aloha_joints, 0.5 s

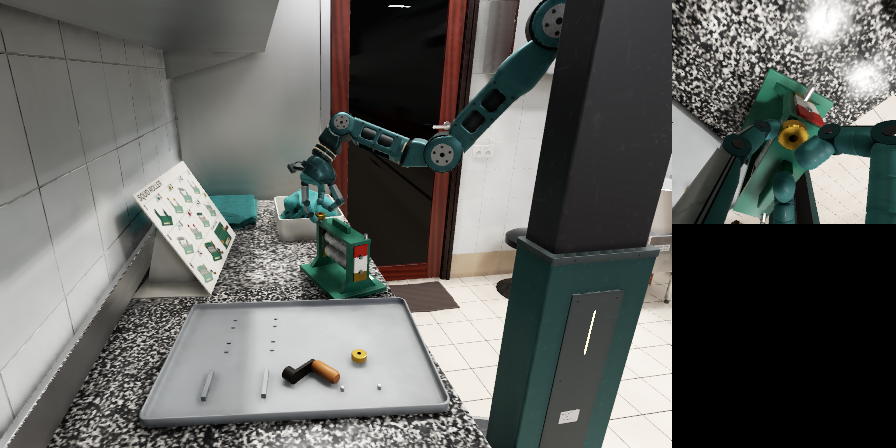R joints -61 30 78 28 -79 138, 283 473 1008, -1 0 -100, 25 -97 0, 18, tips 0 -12 157, 17 10 113, -17 10 113. Torso joints 832. Base. Camera -769 632 1358, 93 -18 -33, -19 -98 1
[-1.060, 0.526, 1.368, 0.480, -1.377, 2.410, 0.12, 0.000, -0.012, 0.157, 0.017, 0.010, 0.113, -0.017, 0.010, 0.113, 0.832, 0.000, 0.000, 0.000]

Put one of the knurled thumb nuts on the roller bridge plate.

[-1.105, 0.460, 1.487, 0.197, -1.266, 2.855, 0.13, 0.000, 0.015, 0.143, 0.018, 0.010, 0.112, -0.017, 0.010, 0.114, 0.832, 0.000, 0.000, 0.000]
